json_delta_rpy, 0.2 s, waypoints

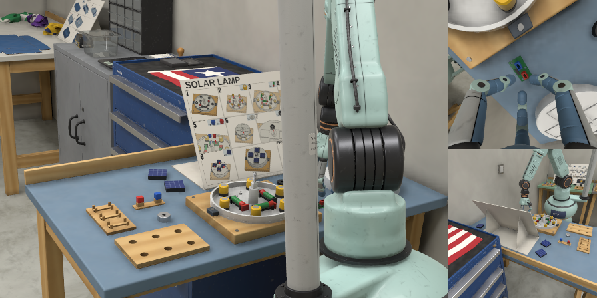R 275 -263 48, -1 0 -100, 39 -92 -1, 28, tips 0 -22 147, 19 11 147, -19 11 147. Base. Camera -664 842 655, 73 -60 -34, -62 -78 4

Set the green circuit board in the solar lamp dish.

{"arm": {"position": {"x": 1.1, "y": 9.8, "z": -2.7}, "rotation": {"roll": 0.1, "pitch": -0.1, "yaw": 0.0}, "thumb": {"thumb_x": 0.0, "thumb_y": -0.3, "thumb_z": 0.1}, "index": {"index_x": 0.1, "index_y": 0.1, "index_z": 0.0}, "middle": {"middle_x": 0.0, "middle_y": 0.1, "middle_z": 0.0}}}
